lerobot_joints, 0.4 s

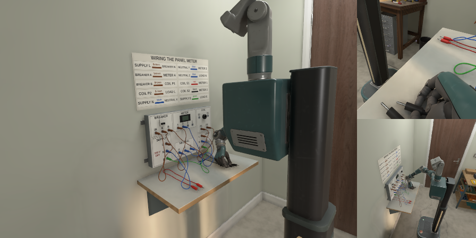R joints 75 53 -116 66 -44 83 85, 389 -316 -4, -50 -9 -86, -20 98 1, 0, tips 18 35 106, 19 56 108, 7 44 66, -9 40 59, -21 39 53. Torso joints 720. Base. Camera -235 580 474, 76 -63 -15, -64 -76 -6
{"j1.pos": 75.1, "j2.pos": 53.5, "j3.pos": -116.4, "j4.pos": 66.2, "j5.pos": -44.1, "j6.pos": 83.2, "j7.pos": 85.3, "grip.pos": 0, "thumb_x.pos": 17.9, "thumb_y.pos": 34.7, "thumb_z.pos": 105.7, "index_x.pos": 18.6, "index_y.pos": 56.2, "index_z.pos": 107.6, "middle_x.pos": 6.5, "middle_y.pos": 43.5, "middle_z.pos": 66.4, "ring_x.pos": -9.4, "ring_y.pos": 39.8, "ring_z.pos": 58.7, "little_x.pos": -21.0, "little_y.pos": 39.4, "little_z.pos": 53.4, "t1.pos": 719.8, "forward.pos": 0.0, "left.pos": 0.0, "turn_left.pos": 0.0}

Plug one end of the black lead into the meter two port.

{"j1.pos": 76.2, "j2.pos": 54.8, "j3.pos": -116.4, "j4.pos": 68.3, "j5.pos": -44.5, "j6.pos": 83.4, "j7.pos": 86.3, "grip.pos": 0, "thumb_x.pos": 20.8, "thumb_y.pos": 57.8, "thumb_z.pos": 90.7, "index_x.pos": 23.6, "index_y.pos": 34.2, "index_z.pos": 91.7, "middle_x.pos": 6.5, "middle_y.pos": 44.6, "middle_z.pos": 62.5, "ring_x.pos": -10.4, "ring_y.pos": 41.6, "ring_z.pos": 56.7, "little_x.pos": -20.9, "little_y.pos": 40.4, "little_z.pos": 51.9, "t1.pos": 719.8, "forward.pos": 0.0, "left.pos": 0.0, "turn_left.pos": 0.0}
